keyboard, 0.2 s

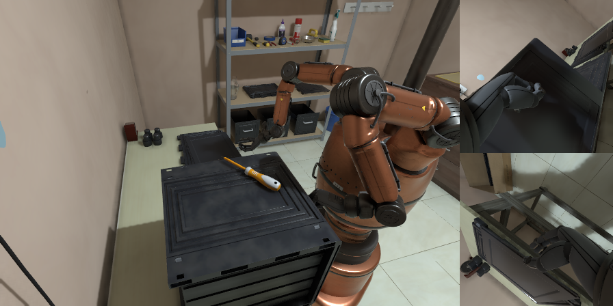R 66 761 1152, -99 -3 11, -2 100 8, 18, tips 13 24 104, 18 55 105, 3 55 105, -11 55 102. L 241 580 520, -52 82 23, 75 57 -34, 0, tips 29 -54 86, 17 -36 53, 5 -33 54, -8 -32 49. Camera 788, 0 59 81, 100 -1 0

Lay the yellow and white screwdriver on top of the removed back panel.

R> z29 thumb 0 -19 1 index 1 20 1 middle 1 16 2 ring 1 -17 -13
